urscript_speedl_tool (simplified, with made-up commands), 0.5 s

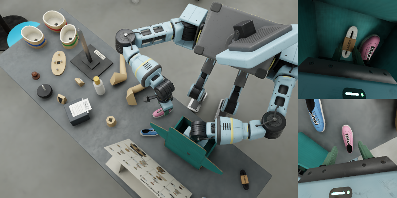R 46 1377 588, -1 100 0, -41 0 91, 64. L 195 1436 415, 0 100 1, -80 -1 61, 31. Base. Camera 1456, -2 91 42, 100 2 0

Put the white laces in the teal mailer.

right: speedl(in_tool([0.003, 0.006, 0.028, 0.02, 0.00, 0.07]), a=5)
right: rq_move(106)
left: speedl(in_tool([0.000, 0.000, 0.005, 0.00, 0.00, 0.00]), a=5)
left: rq_move(154)
set_base([0.000, 0.000, 0.000])
